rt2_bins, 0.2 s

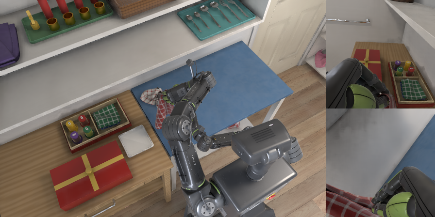R 516 37 977, 83 55 -10, 56 -83 0, 0, tips 15 40 126, 22 51 126, 4 49 126, -13 47 122, -28 49 109. L 539 98 1179, 64 23 -73, 22 -97 -11, 0, tips 15 -39 125, 21 -52 126, 4 -47 125, -13 -47 122, -27 -49 109. Base. Camera -127 440 2206, 49 -24 -84, -49 -87 -4

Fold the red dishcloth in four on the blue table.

0 128 128 128 128 128 128 253 128 128 128 128 128 128 128 128 128 128 128 128 128 128 128 128 128 128 128 128 128 255 128 128 128 128 128 128 128 128 128 128 128 128 128 128 128 128 128 128
